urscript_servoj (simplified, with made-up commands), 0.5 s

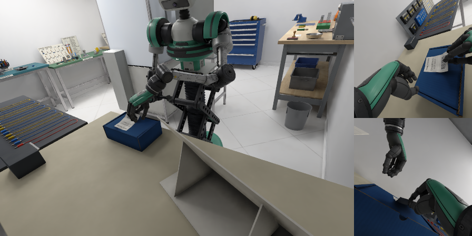R joints 14 13 -45 98 -79 -46 90, 556 -22 909, 86 0 -50, 50 0 86, 0, tips 16 41 123, 18 51 125, 6 45 62, -10 43 56, -22 42 51. L joints 50 23 -32 81 55 -66 -18, 623 90 948, 12 -12 -99, -70 70 -17, 15, tips 15 -31 124, 21 -62 125, 4 -62 126, -12 -63 121, -27 -65 109. Torso joints 282. Base. Camera 1079 641 1333, -69 -52 -51, -55 83 -11
right: servoj([0.2408, 0.2323, -0.7871, 1.7092, -1.3815, -0.7965, 1.5745])
right: rq_move(255)
right: set_thumb([0.016, 0.041, 0.123])
right: set_index([0.018, 0.051, 0.125])
right: set_middle([0.006, 0.045, 0.062])
right: set_ring([-0.010, 0.043, 0.056])
right: set_little([-0.022, 0.042, 0.051])
left: servoj([0.8783, 0.4024, -0.5569, 1.4203, 0.9583, -1.1604, -0.3194])
left: rq_move(214)
left: set_thumb([0.015, -0.031, 0.124])
left: set_index([0.021, -0.062, 0.125])
left: set_middle([0.004, -0.062, 0.126])
left: set_ring([-0.012, -0.063, 0.121])
left: set_little([-0.027, -0.065, 0.109])
set_torso([0.282])
set_base([0.000, 0.000, 0.0000])

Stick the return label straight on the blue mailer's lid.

right: servoj([0.2652, 0.2084, -0.8209, 1.6728, -1.3817, -0.9255, 1.7106])
right: set_thumb([0.022, 0.055, 0.118])
right: set_index([0.019, 0.036, 0.119])
right: set_ring([-0.011, 0.043, 0.055])
right: set_little([-0.021, 0.041, 0.051])
left: servoj([1.1160, 0.0731, -0.7496, 0.9762, 0.8001, -1.2339, -0.2288])
left: rq_move(213)
left: set_middle([0.004, -0.062, 0.125])
left: set_little([-0.027, -0.065, 0.110])
set_base([0.000, 0.000, 0.0001])
